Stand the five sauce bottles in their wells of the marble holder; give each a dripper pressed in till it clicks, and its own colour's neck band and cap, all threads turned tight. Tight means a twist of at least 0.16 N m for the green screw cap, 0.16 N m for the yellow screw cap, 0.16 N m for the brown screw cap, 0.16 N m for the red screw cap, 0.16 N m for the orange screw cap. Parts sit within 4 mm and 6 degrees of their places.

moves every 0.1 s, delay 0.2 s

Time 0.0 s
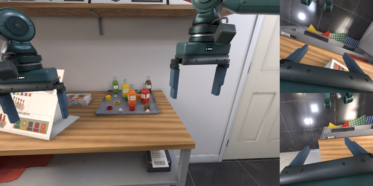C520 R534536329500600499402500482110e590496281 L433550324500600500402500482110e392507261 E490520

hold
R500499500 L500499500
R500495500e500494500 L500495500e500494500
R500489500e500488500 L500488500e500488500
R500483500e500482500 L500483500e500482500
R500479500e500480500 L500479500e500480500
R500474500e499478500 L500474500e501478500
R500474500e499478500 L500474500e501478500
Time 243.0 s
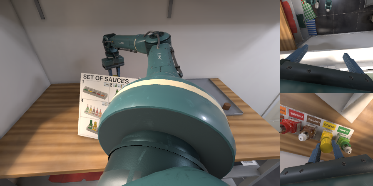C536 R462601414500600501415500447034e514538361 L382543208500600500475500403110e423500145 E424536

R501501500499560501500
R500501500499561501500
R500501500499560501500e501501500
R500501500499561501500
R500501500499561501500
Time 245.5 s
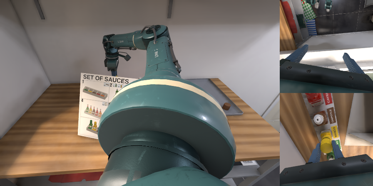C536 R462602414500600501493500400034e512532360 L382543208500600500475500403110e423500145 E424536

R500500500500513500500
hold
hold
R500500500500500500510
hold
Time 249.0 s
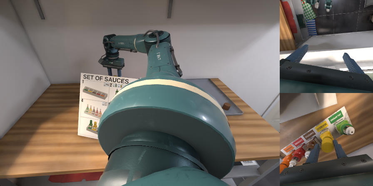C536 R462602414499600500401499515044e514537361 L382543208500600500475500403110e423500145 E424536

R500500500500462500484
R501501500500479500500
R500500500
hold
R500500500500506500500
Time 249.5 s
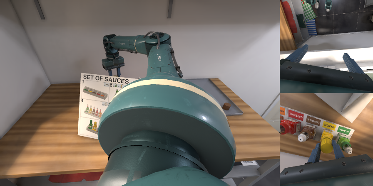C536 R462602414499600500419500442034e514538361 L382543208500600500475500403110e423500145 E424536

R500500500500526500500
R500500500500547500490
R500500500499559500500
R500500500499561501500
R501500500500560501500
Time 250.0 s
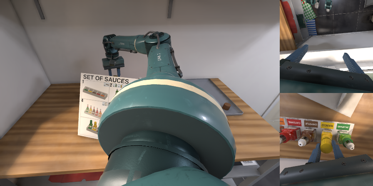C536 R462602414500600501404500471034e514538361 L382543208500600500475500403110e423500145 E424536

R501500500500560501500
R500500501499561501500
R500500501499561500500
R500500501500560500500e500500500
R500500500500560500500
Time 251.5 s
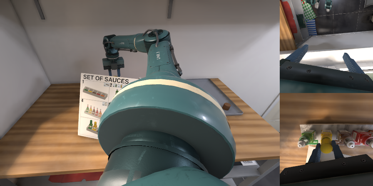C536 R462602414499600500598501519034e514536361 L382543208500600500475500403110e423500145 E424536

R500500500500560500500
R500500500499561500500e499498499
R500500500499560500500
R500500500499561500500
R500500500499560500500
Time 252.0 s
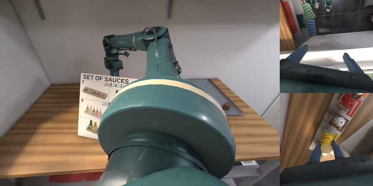C536 R462603414499600500564501423034e513534360 L382543208500600500475500403110e423500145 E424536

R500500500499558500500e500500499
R500500500500549500500
R501500500500539500500
R501500500500522500500
hold
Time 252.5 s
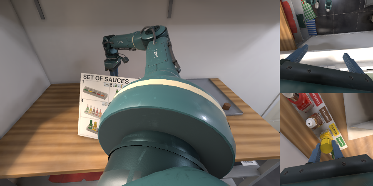C536 R462603414500600500468500405034e512533360 L382543208500600500475500403110e423500145 E424536

R500500500500501500500
hold
R500500500500500500510
hold
hold
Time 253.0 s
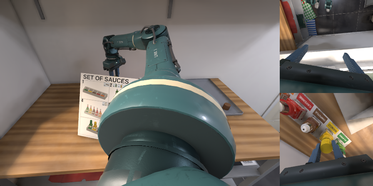C536 R462603414500600500450500413034e512533360 L382543208500600500475500403110e423500145 E424536

hold
R500500500500494500500
R500500500500474500500
R500500500501453500500
R500500500501442499500
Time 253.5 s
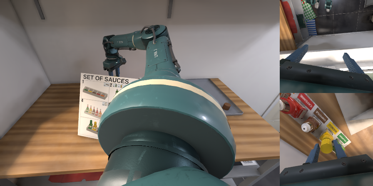C536 R462603414500600500456500410044e512533360 L382543208500600500475500403110e423500145 E424536

R500500500501440499500
R500500500501439499500
R500500500501439499500
R500500500500439499500
R500500500500440499500
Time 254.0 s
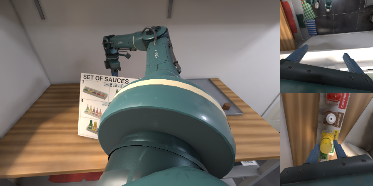C536 R462603414500600501555501416044e513534360 L382543208500600500475500403110e423500145 E424536

R500500500501440500500e504506501
R500500500501440500500
R501500500501440500500
R500500500501439499500
R500500500501439499500
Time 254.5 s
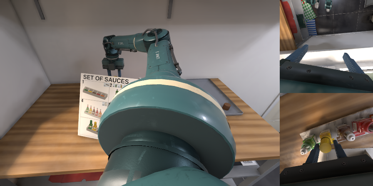C536 R462603414500600501600500508044e513535360 L382543208500600500475500403110e423500145 E424536

R500500501501439499500e500502500
R500500500500440499500
R500500500500440499500
R499499500501440500500
R500500500501440500500
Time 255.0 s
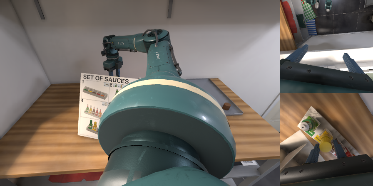C536 R462603414500600500539500592044e513536360 L382543208500600500475500403110e423500145 E424536

R500500500500440499500e501505500
R500500500500440499500
R501501500501440499500
R500500500501439500500
R500500500501439500500
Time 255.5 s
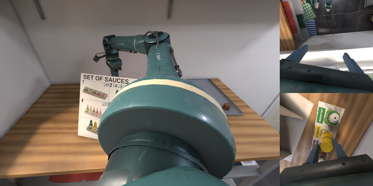C536 R462603414500600500438500579044e514537361 L382543208500600500475500403110e423500145 E424536

R500500500500439499500
R500500500501440499500
R500500500501442499500
R500500500500451499500
R500500500500462499484
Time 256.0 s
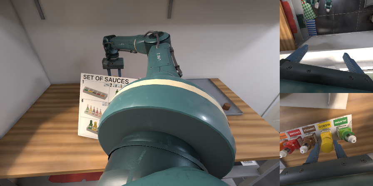C536 R462603414500600501402500482044e514538361 L382543208500600500475500403110e423500145 E424536

R500500500500479500500
R500500500500492500500
hold
R500500500500506500500
R500500500500527500500
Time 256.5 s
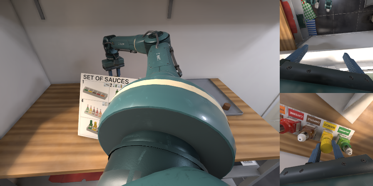C536 R462603414500600500420500441034e514537361 L382543208500600500475500403110e423500145 E424536

R501500500500549500490e502503500
R501500500499560501500
R501500500499561501500
R500501500499562501500
R500501500500562500500
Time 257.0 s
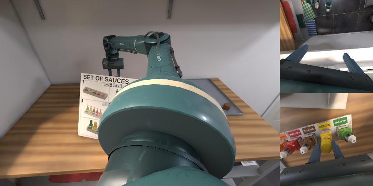C536 R462603414500600500400499505034e514538361 L382543208500600500475500403110e423500145 E424536

R500501501500562500500
R500501501499561501500
R500501501500561501500e501501500
R500501501500562500500
R500501501500562500500
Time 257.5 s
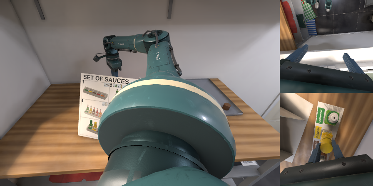C536 R462603414499600500459500591034e513537361 L382543208500600500475500403110e423500145 E424536

R500501501500562500500
R501501501500562500500e502500499
R501501501500562500500
R501501501500561500500
R500501500500561500500
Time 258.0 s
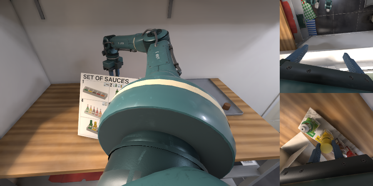C536 R462603414499600500563501577034e513536361 L382543208500600500475500403110e423500145 E424536

R500501500500562500500e501499500
R500501500500562499500
R501501501499562500500
R501501501499562500500e498499500
R500500500499562500500
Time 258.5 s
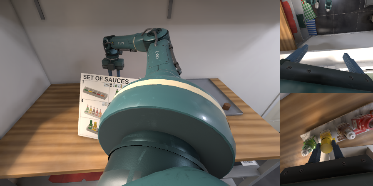C536 R461603414499600500598501479034e513535360 L382543208500600500475500403110e423500145 E424536

R500500500500559500500
R500500500500548500500
R500500500500538500500
R500500500499533500500
R500500500499532500500e499500500
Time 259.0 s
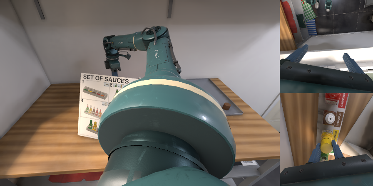C536 R462603414499600501537501407034e513534360 L382543208500600500475500403110e423500145 E424536

R500500500500533500500
R500500500500530500500
R500500500500519500500
hold
R500500500500503500500
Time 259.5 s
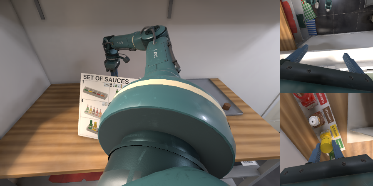C536 R462603414500600500485500401034e512533360 L382543208500600500475500403110e423500145 E424536

hold
hold
R500500500500501500513
hold
hold
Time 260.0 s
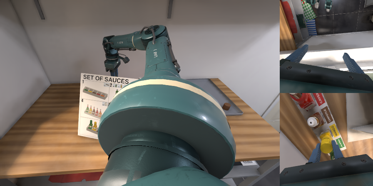C536 R462603414500600500482500402033e512533360 L382543208500600500475500403110e423500145 E424536

hold
R500497501
R500488500
R501477500
R503464499501496498500
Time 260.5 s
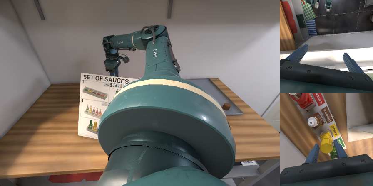C536 R462603414500600500482500402046e512533360 L382543208500600500475500403110e423500145 E424536

R507456500502492496500
R517456500502490495500
R527464501502490495500
R533478502501491496500e524501496
R535491502501492496500e524495494
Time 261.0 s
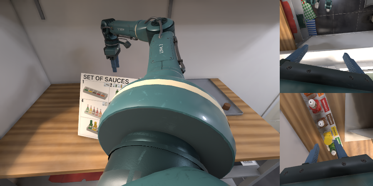C536 R467583415505600503492504400046e515528359 L382543208500600500475500403110e423500145 E424536

R537500501501493496500e524487491
R542506502502492495500e525483488
R549512502502490495500
R553515503502489494500
R555516503502489494500
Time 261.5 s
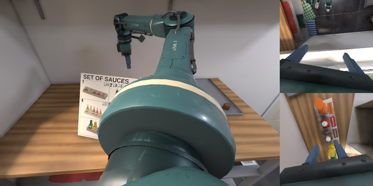C536 R486581416511599507508507401046e528523355 L382543208500600500475500403110e423500145 E424536

R556517503502489494500
R556516503502489494500
R556516503502489494500
R555516503502488494500
R555516503503488494500
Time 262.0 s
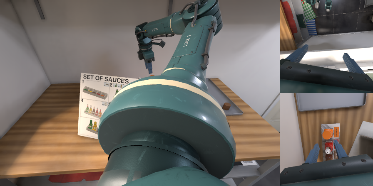C536 R514589417518597514528508404046e540516348 L382543208500600500475500403110e423500145 E424536

R555515504503489494500
R555515503502489494500e517503490
R555516503502489494500e517506491
R555516504503488494500e517506491
R555515504503489494500e515508492
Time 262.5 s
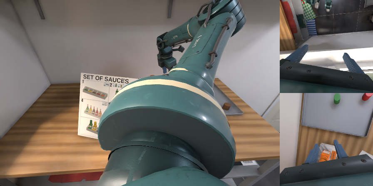C536 R543597418524595522548508413046e549515341 L382543208500600500475500403110e423500145 E424536

R555515503502489494500e515511493
R554516503502489494500e515514493
R553517503503488494500e516517494
R553520503503489494500e515521494
R549525503502489494500e514528497
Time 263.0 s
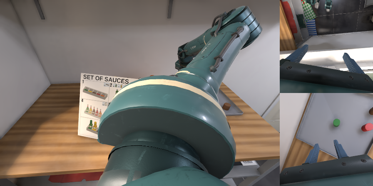C536 R571606420527591531566506425046e557520337 L382543208500600500475500403110e423500145 E424536

R543530503502489494500e513533497
R530535503502490495500e509534499
R517534502502492496500e505530501
R506521502501495497500
R501507501
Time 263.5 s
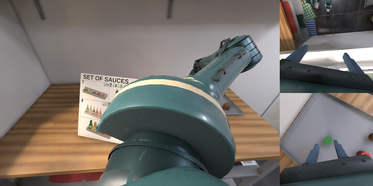C536 R592621422528587540580502439046e564535335 L382543208500600500475500403110e422500145 E424536

hold
hold
R503503504
R506507507
R505511507
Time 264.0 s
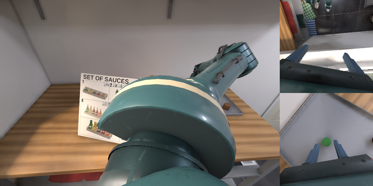C536 R593625422529586541581500442046e565540336 L382543208500600500475500403110e423500145 E424536

R503513505
R501514502
R500512500
R500508500
hold
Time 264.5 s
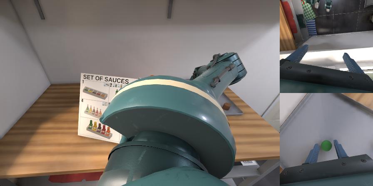C536 R595631424529587541581500442046e563547338 L382543208500600500475500403110e423500145 E424536

hold
hold
R500500500500500500481
hold
hold
hold
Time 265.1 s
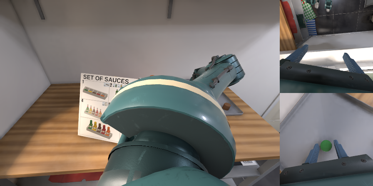C536 R595632425529587541581500442044e562549338 L382543208500600500475500403110e423500145 E424536

hold
hold
hold
R500500500500500500490
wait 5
Re495493505
R499500500e493491509
Re493491508
Re493494507 Le500500501
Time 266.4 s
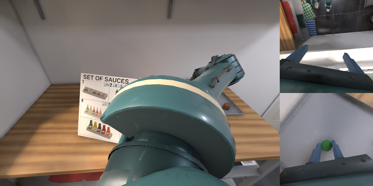C536 R595632425529587541581501442033e562548339 L382543208500600500475500403110e423500145 E424536

hold
R500500501
hold
hold
hold
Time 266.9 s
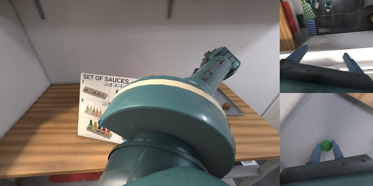C536 R595632425529587541581500442033e559545342 L382543208500600500475500403110e423500145 E424536

R500489499
R500475499500499500500
R500459499500497500500
R498450500500495500500
R494444500500494500500
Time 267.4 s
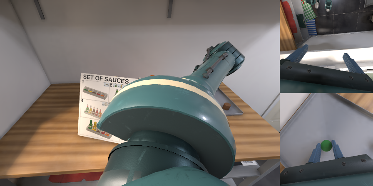C536 R595626424529587541582500442033e559541341 L382543208500600500475500403110e423500145 E424536

R487444499500493500500
R475449498500493501500
R464457497500493501500
R453469495500493500500
R446481494500493500500e486468493
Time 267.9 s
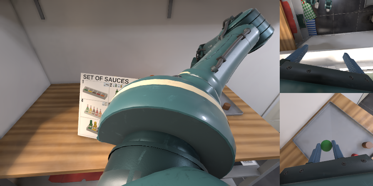C536 R588598424524587544587500452033e561521334 L382543208500600500475500403110e423500145 E424536

R441489494500494501500e483472497
R441493494500494501500e480476500
R441495493500493500500e477477502
R440495493500493500500
R440495493500493501500
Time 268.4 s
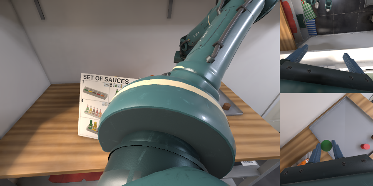C536 R560590421519586547592500462033e553504331 L382543208500600500475500403110e423500145 E424536

R441495493500493501500
R441495493500493500500
R441494493499494500500e477489504
R441494493499494501500e480493504
R442495493500493501500e479494504
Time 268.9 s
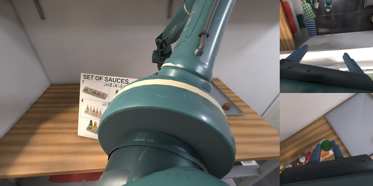C536 R529587417514586549596500473033e539494333 L382543208500600500475500403110e423500145 E424536

R441495493500493500500e477494505
R441494493500493500500e478496506
R441494492500494501500e480499507
R442495492500494501500e488506510
R441494493500493500500e488509512
